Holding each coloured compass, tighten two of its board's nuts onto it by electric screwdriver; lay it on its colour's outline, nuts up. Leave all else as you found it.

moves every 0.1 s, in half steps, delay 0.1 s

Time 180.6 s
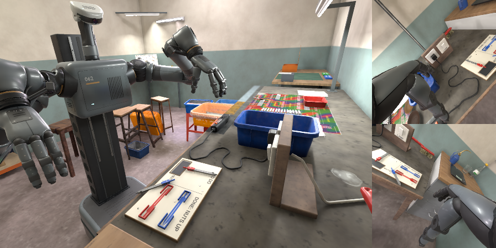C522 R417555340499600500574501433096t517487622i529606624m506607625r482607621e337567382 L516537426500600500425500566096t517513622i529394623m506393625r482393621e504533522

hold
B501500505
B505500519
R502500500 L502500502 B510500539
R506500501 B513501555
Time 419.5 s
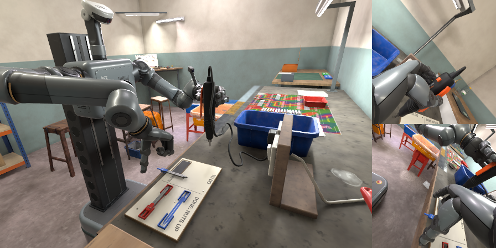C522 R472579376499600497565503576070t517487622i529605624m506543574r487540567e373510357 L516536398470502405405500530041t516482624i526425624m506425625r487461559e487568531

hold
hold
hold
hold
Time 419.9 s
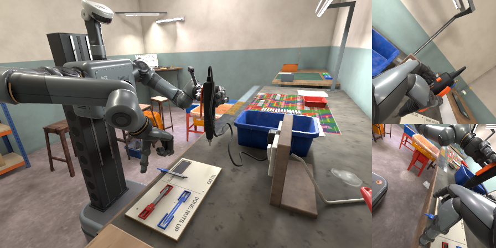C522 R472579376499600497565503576070t517487622i529605624m506543574r487540567e373510357 L516536398470502405405500530041t516482624i526425624m506425625r487461559e487568531

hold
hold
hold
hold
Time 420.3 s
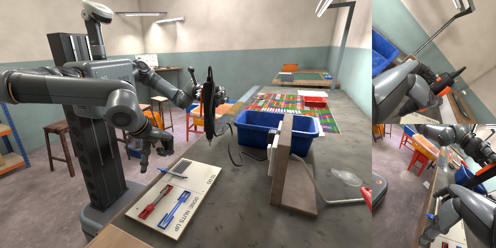C522 R472579376499600497565503576070t517487622i529605624m506543574r487540567e373510357 L516536398470502405405500530041t516482624i526425624m506425625r487461559e487568531

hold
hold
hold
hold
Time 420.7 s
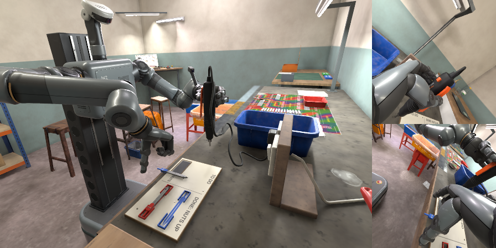C522 R472579376499600497565503576070t517487622i529605624m506543574r487540567e373510357 L516536398470502405405500530041t516482624i526425624m506425625r487461559e487568531

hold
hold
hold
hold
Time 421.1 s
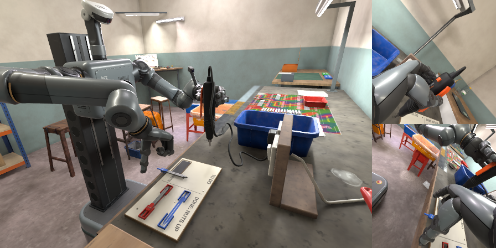C522 R472579376499600497565503576070t517487622i529605624m506543574r487540567e373510357 L516536398470502405405500530041t516482624i526425624m506425625r487461559e487568531

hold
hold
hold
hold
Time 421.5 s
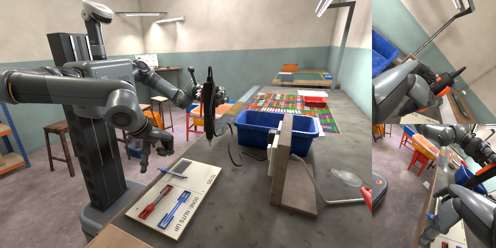C522 R472579376499600497565503576070t517487622i529605624m506543574r487540567e373510357 L516536398470502405405500530041t516482624i526425624m506425625r487461559e487568531

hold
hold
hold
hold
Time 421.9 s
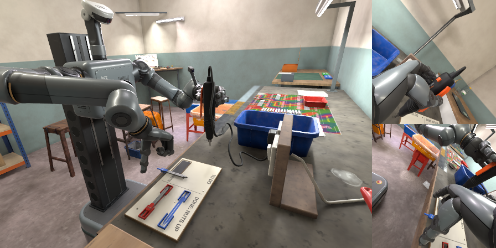C522 R472579376499600497565503576070t517487622i529605624m506543574r487540567e373510357 L516536398470502405405500530041t516482624i526425624m506425625r487461559e487568531

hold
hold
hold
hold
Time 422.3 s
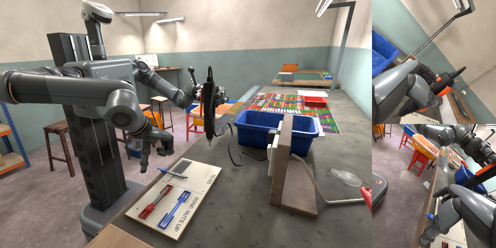C522 R472579376499600497565503576070t517487622i529605624m506543574r487540567e373510357 L516536398470502405405500530041t516482624i526425624m506425625r487461559e487568531

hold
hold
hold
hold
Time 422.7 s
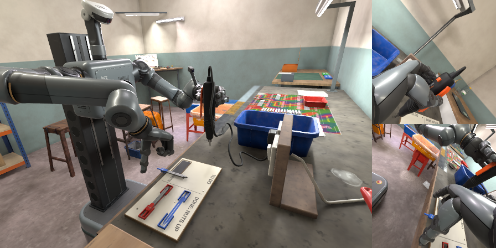C522 R472579376499600497565503576070t517487622i529605624m506543574r487540567e373510357 L516536398470502405405500530041t516482624i526425624m506425625r487461559e487568531

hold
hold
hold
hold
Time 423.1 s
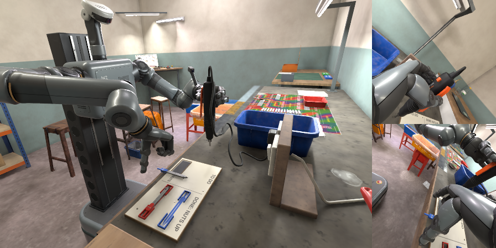C522 R472579376499600497565503576070t517487622i529605624m506543574r487540567e373510357 L516536398470502405405500530041t516482624i526425624m506425625r487461559e487568531

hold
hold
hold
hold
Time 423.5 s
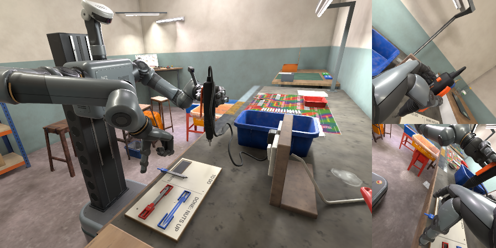C522 R472579376499600497565503576070t517487622i529605624m506543574r487540567e373510357 L516536398470502405405500530041t516482624i526425624m506425625r487461559e487568531

R500500502494500499500t500504501i499492501
R500500504488500501500t500509501i499486501
R497498508484498501500t500511501i499486500
R497498510482498500500t500513501i499488500
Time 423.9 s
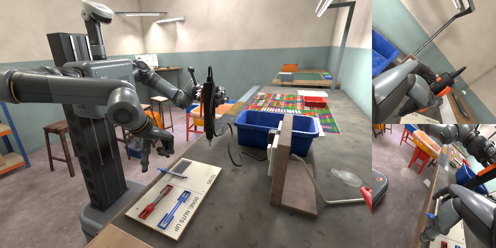C522 R472579376499599490565508576054t517496623i528591625m506543574r487540567e373509357 L516536398470502405405500530041t516482624i526425624m506425625r487461559e487568531

R499500510480498502500t500513500i499487500
R499500508478498502500t500512500i499487500
R499502508478498500500t500512500i499488500
R499502508480498500500t500511500i499488500
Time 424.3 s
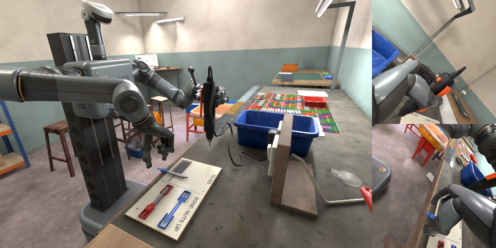C522 R472579378498597474564521574031t517511624i526576625m506543574r487540567e374509357 L516536398470502405405500530041t516482624i526425624m506425625r487461559e487568531

R497500508480498500500t500509500i499488500
R497500508480498502500t500508500i500495500
R499502508478498502500t500509500i500495500
R499502508478498500500i500499500
